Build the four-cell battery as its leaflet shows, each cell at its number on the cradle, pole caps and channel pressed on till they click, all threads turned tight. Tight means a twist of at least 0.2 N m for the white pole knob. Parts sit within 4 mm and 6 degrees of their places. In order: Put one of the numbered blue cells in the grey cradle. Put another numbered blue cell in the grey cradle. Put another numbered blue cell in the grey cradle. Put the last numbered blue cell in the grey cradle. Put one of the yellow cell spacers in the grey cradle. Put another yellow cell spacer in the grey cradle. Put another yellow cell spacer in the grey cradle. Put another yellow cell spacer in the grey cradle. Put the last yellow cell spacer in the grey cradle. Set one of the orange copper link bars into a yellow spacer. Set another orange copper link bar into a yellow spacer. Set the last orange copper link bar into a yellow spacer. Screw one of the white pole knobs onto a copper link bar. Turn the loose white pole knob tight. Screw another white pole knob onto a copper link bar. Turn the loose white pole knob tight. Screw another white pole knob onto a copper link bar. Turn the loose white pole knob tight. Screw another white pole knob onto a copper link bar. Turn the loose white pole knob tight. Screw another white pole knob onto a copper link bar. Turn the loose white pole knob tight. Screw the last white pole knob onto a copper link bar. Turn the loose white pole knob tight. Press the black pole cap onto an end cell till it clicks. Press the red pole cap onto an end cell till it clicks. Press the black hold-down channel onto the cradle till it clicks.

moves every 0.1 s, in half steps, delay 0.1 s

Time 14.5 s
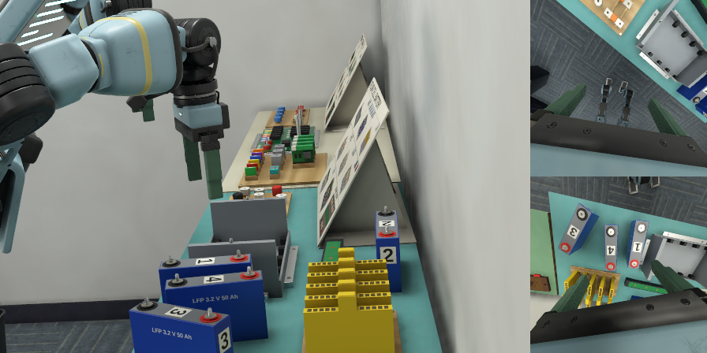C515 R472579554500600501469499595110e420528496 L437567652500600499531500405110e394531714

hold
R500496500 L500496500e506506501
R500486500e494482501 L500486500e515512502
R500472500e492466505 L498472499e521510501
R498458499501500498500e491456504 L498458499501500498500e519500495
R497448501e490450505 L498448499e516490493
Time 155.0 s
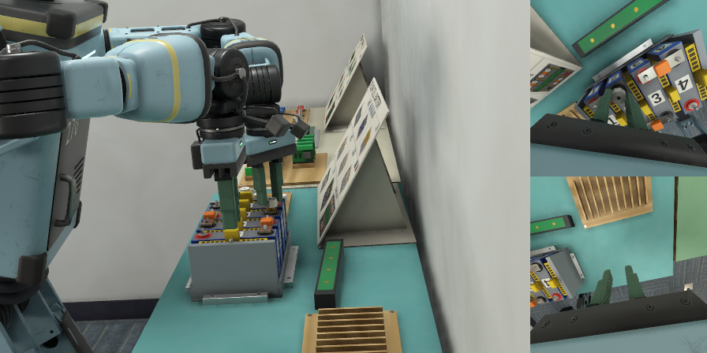C515 R481589538500600500489500401024e430527481 L495607620500600499417499444025e477540695

L500500500500518500508
L500502500500506500500
L500502500500462500500
L500500500500416500500
L500498500500392500500
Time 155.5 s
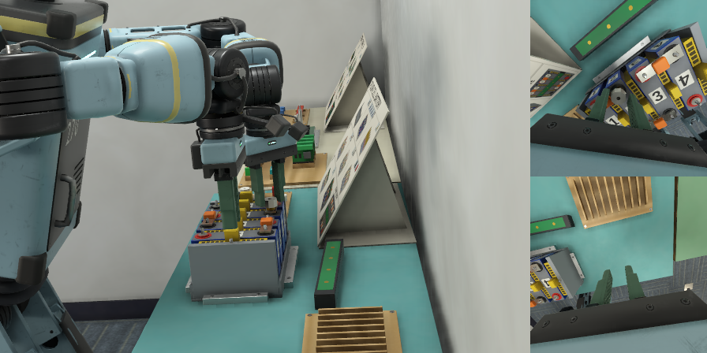C515 R481589538500600500489500401024e430527481 L495607620500600499422499437033e477539695

L500500500500388500500
L500500500500386500500
L500500500500386500500
L500500500500388500500e500498500
L500502500500388500500
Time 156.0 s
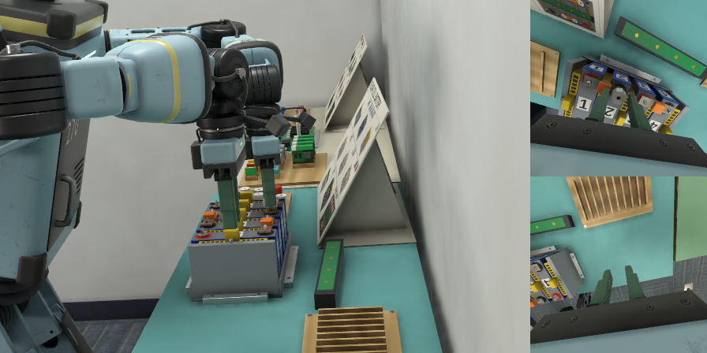C515 R481589538500600500489500401024e430527481 L495607620500600500515500401033e477541695

L500500500500388500500
L500500500498386499500
L500500500498386499500
L500500500500388500500
L500500500500388500500
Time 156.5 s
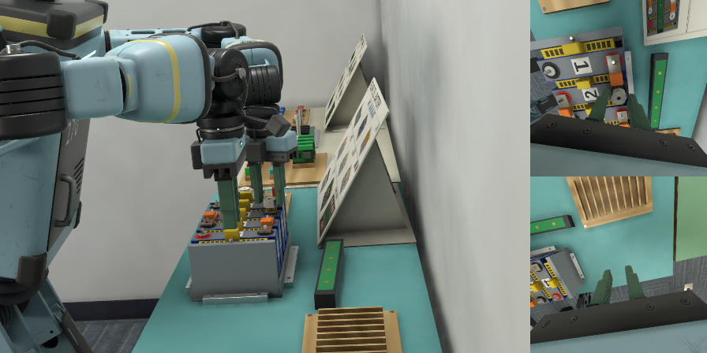C515 R481589538500600500489500401024e430527481 L495607620500600499593500464033e477542695

L500500500500388500500e500500500
L500500500500388500500
L500500500500388500500
L500500500500388500500
L500500500500386500500
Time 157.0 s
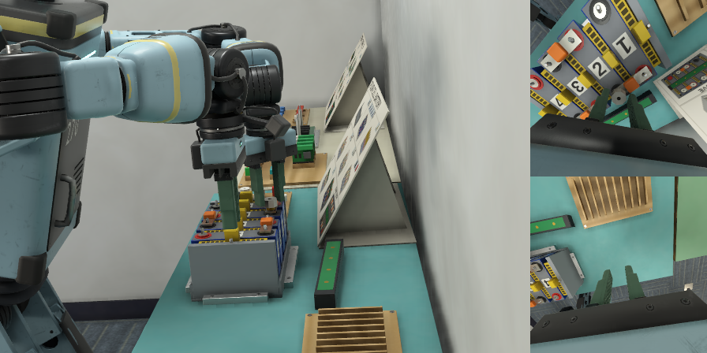C515 R481589538500600500489500401024e430527481 L495607620500600500578500562033e477543695

L500500500500386500500
L500500500500388500500
L500500500500388500500
L500500500500388500500e500500500
L500500500501386498500
